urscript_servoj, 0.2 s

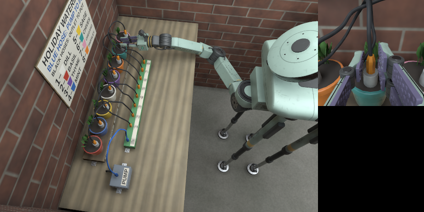R joints 71 80 -63 95 -128 43 25, 928 -252 159, 98 0 -18, 0 -100 2, 21. Torso joints 486. Base. Camera 601 621 1131, 6 -45 -89, -99 -13 0
servoj([1.2371, 1.4017, -1.0923, 1.6594, -2.2281, 0.7460, 0.4411])
rq_move(210)
set_torso([0.486])
set_base([0.000, 0.000, 0.0000])

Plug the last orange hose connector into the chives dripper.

servoj([1.2373, 1.4007, -1.0924, 1.6600, -2.2294, 0.7455, 0.4418])
rq_move(196)
set_base([0.000, 0.000, -0.0003])
